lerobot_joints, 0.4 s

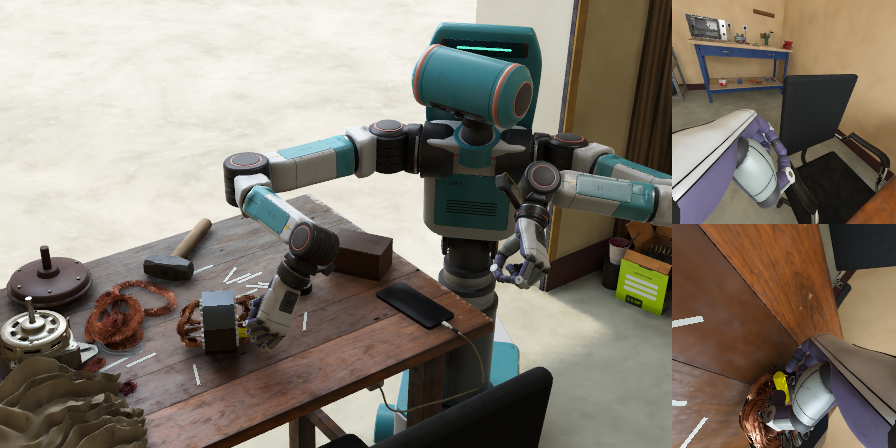R joints 104 56 -88 99 53 -97 -3, 605 -390 44, -18 -79 -58, 80 23 -56, 14, tips 18 24 104, 17 70 105, 6 36 86, -8 31 78, -18 32 70. L joints 111 50 -79 134 50 -84 135, 561 70 171, 40 -58 -71, -82 -57 1, 0, tips 17 -40 103, 20 -52 102, 7 -33 78, -8 -30 71, -17 -31 63. Torso joints 172. Camera 2106 50 1145, -86 -16 -49, -18 98 0
{"right_j1.pos": 104.0, "right_j2.pos": 56.1, "right_j3.pos": -87.5, "right_j4.pos": 99.3, "right_j5.pos": 53.5, "right_j6.pos": -96.9, "right_j7.pos": -3.1, "right_grip.pos": 15, "right_thumb_x.pos": 17.7, "right_thumb_y.pos": 24.1, "right_thumb_z.pos": 104.2, "right_index_x.pos": 17.2, "right_index_y.pos": 69.8, "right_index_z.pos": 105.3, "right_middle_x.pos": 6.0, "right_middle_y.pos": 35.8, "right_middle_z.pos": 85.9, "right_ring_x.pos": -8.4, "right_ring_y.pos": 30.9, "right_ring_z.pos": 77.7, "right_little_x.pos": -18.1, "right_little_y.pos": 32.0, "right_little_z.pos": 70.0, "left_j1.pos": 110.7, "left_j2.pos": 50.0, "left_j3.pos": -79.4, "left_j4.pos": 134.2, "left_j5.pos": 49.8, "left_j6.pos": -84.3, "left_j7.pos": 135.2, "left_grip.pos": 0, "left_thumb_x.pos": 17.2, "left_thumb_y.pos": -40.1, "left_thumb_z.pos": 103.3, "left_index_x.pos": 20.0, "left_index_y.pos": -51.8, "left_index_z.pos": 101.6, "left_middle_x.pos": 6.5, "left_middle_y.pos": -33.3, "left_middle_z.pos": 77.9, "left_ring_x.pos": -8.2, "left_ring_y.pos": -29.9, "left_ring_z.pos": 70.6, "left_little_x.pos": -17.2, "left_little_y.pos": -31.1, "left_little_z.pos": 62.7, "t1.pos": 171.5}

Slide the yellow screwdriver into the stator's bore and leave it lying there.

{"right_j1.pos": 108.8, "right_j2.pos": 52.7, "right_j3.pos": -85.7, "right_j4.pos": 105.7, "right_j5.pos": 55.0, "right_j6.pos": -103.8, "right_j7.pos": 7.8, "right_grip.pos": 14, "right_thumb_x.pos": 17.0, "right_thumb_y.pos": 24.0, "right_thumb_z.pos": 103.8, "right_index_x.pos": 17.2, "right_index_y.pos": 68.9, "right_index_z.pos": 105.2, "right_middle_x.pos": 5.9, "right_middle_y.pos": 36.1, "right_middle_z.pos": 86.3, "right_ring_x.pos": -8.5, "right_ring_y.pos": 30.7, "right_ring_z.pos": 77.5, "right_little_x.pos": -17.7, "right_little_y.pos": 32.6, "right_little_z.pos": 70.3, "left_j1.pos": 110.7, "left_j2.pos": 50.1, "left_j3.pos": -79.4, "left_j4.pos": 134.2, "left_j5.pos": 49.9, "left_j6.pos": -84.3, "left_j7.pos": 135.1, "left_grip.pos": 0, "left_thumb_x.pos": 17.6, "left_thumb_y.pos": -41.4, "left_thumb_z.pos": 102.6, "left_index_x.pos": 20.2, "left_index_y.pos": -51.4, "left_index_z.pos": 101.4, "left_middle_x.pos": 6.5, "left_middle_y.pos": -33.4, "left_middle_z.pos": 78.2, "left_ring_x.pos": -8.9, "left_ring_y.pos": -29.8, "left_ring_z.pos": 69.7, "left_little_x.pos": -16.6, "left_little_y.pos": -30.7, "left_little_z.pos": 63.3, "t1.pos": 171.2}
